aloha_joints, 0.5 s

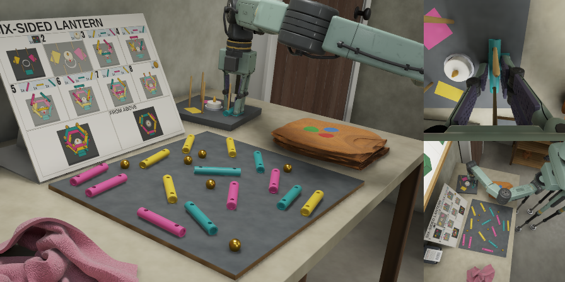R joints -28 103 94 87 76 87 38, 773 -153 40, 0 0 -100, -99 10 0, 21. Torso joints 601. Base. Camera 365 1150 415, 31 -89 -33, -93 -36 8
[-0.487, 1.801, 1.648, 1.511, 1.332, 1.510, 0.666, 0.17, 0.601, 0.000, 0.000, 0.000]

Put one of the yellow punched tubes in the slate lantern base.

[-0.487, 1.833, 1.618, 1.496, 1.301, 1.545, 0.675, 0.21, 0.601, 0.000, 0.000, 0.000]
